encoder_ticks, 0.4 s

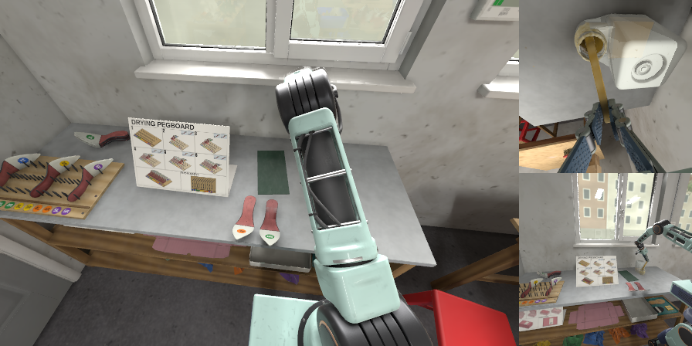R joints -20 59 -26 65 -17 59 98, 681 -90 191, 7 -58 -81, 99 12 0, 13. Torso joints 408. Base. Head 6 49. Camera -2 143 761, 66 7 -75, 10 -99 0
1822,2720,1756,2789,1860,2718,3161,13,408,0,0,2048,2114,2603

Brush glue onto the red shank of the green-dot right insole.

1893,2712,1804,2781,1906,2699,3096,9,408,0,0,2048,2112,2602
